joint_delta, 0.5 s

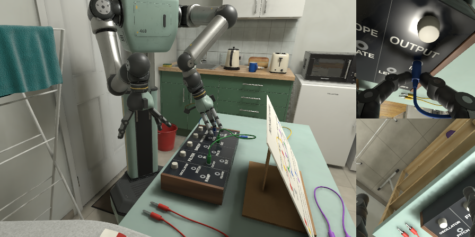R joints 19 -3 3 99 -8 -118 -85, 571 -235 951, 0 -1 -100, 0 100 -1, 126, tips 0 -76 145, 23 103 129, 0 74 147, -23 103 129. L joints 91 1 -130 91 -74 -16 153, 539 126 893, 26 39 -88, -86 51 -3, 8, tips 0 14 144, 23 -93 138, 0 -12 145, -23 -89 140. Torso joints 852. Base. Camera 1259 -475 1281, -81 46 -36, 49 87 1

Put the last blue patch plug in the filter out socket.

R498499500505500494500500t500500500i500499500r500499500 L497499499499503498501518t500509501i500490491m500490502r500486489 B500500500
